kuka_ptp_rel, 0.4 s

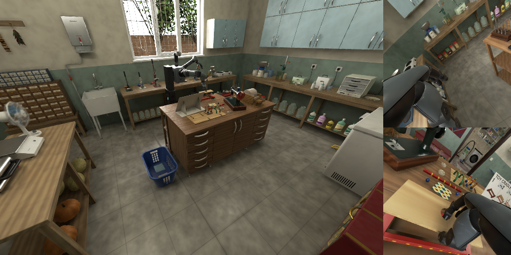R joints 33 93 -49 121 -115 104 -34, 367 -389 150, 1 -1 -100, -29 -96 0, 12, tips 17 27 123, 25 66 124, 6 45 63, -14 43 56. L joints 59 52 -29 110 54 -100 50, 619 174 410, 0 0 -100, -100 0 0, 96, tips 17 13 122, 29 -106 123, 6 -107 125, -18 -107 121. Torso joints 703. Base. Camera -1000 -2328 895, 41 74 -53, 86 -50 -2

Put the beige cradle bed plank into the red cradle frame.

R: PTP_REL {A1 -6.54, A2 5.08, A3 -1.43, A4 0.35, A5 2.00, A6 -15.21, A7 -3.91}
R: GRIP(0.0)
L: PTP_REL {A1 -0.02, A2 -0.02, A3 -0.04, A4 -0.26, A5 -0.01, A6 0.16, A7 -0.16}
